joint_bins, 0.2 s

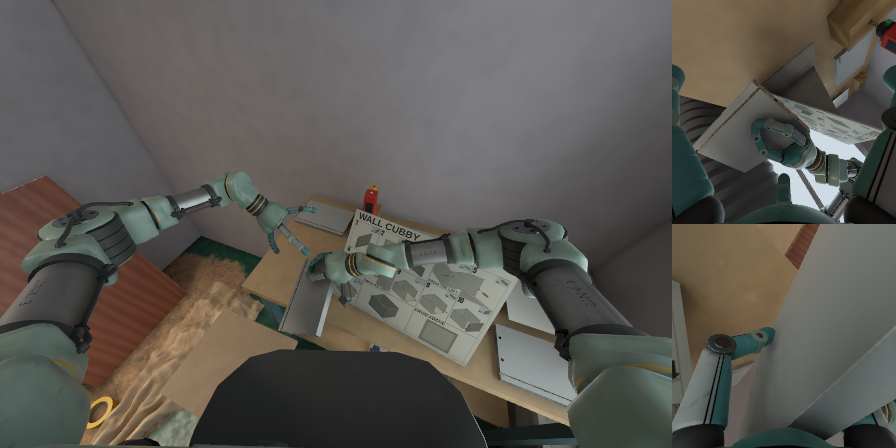R joints 74 25 -110 102 -146 22 -154, 481 81 918, 23 75 -62, 11 61 79, 7, tips 0 -19 146, 5 6 143, -4 7 143. L joints 76 38 -90 75 -79 72 -26, 562 121 976, -7 -65 -76, 88 -40 26, 142, tips 0 103 132, 90 -52 133, -90 -52 133. Torso joints 461. Base. Head 1 45. Camera 109 3 1499, 71 2 -71, 2 -100 0

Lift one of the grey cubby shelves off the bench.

135 137 125 139 126 130 125 89 128 128 128 128 128 128 128 128 128 128 128 128 128 128 128 128 255 128 128 128 128 128 128 128 128 128 128 128 128 128 128 128
